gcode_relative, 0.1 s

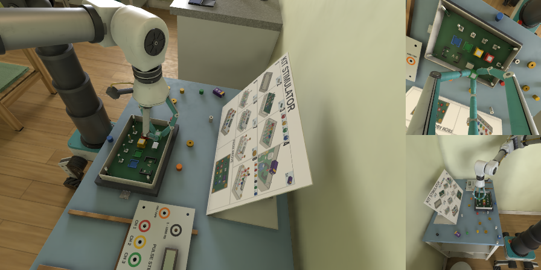R 474 -279 80, 1 0 -100, 7 100 0, 17, tips 0 -14 198, 14 7 199, -13 7 199. Base. Camera 627 -631 557, -4 62 -78, 98 16 8

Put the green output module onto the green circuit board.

G91 G1 X-12.3 Y-9.8 Z-5.3 A0.3 B-0.1 C0.9 S2.5
